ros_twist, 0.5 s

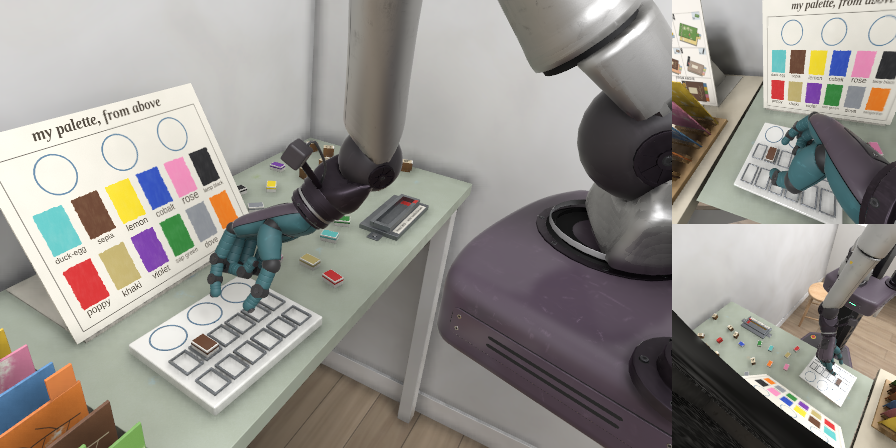R 385 229 92, -21 59 -78, 97 20 -12, 26, tips 15 18 124, 15 75 125, 7 43 74, -10 40 66, -22 39 60. Base. Camera -51 503 496, 60 -62 -50, -69 -72 6

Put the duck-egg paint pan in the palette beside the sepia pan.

twist: {linear: {x: 0.072, y: -0.173, z: 0.021}, angular: {x: -0.02, y: -0.08, z: 0.16}}
gripper: {position: 0.026}
thumb: {thumb_x: 0.000, thumb_y: 0.000, thumb_z: 0.000}
index: {index_x: 0.000, index_y: 0.000, index_z: 0.000}
middle: {middle_x: 0.000, middle_y: 0.000, middle_z: 0.000}
ring: {ring_x: 0.000, ring_y: 0.000, ring_z: 0.000}
little: {little_x: 0.000, little_y: 0.000, little_z: 0.000}
cmd_vel: {linear: {x: 0.000, y: 0.000}, angular: {z: 0.000}}
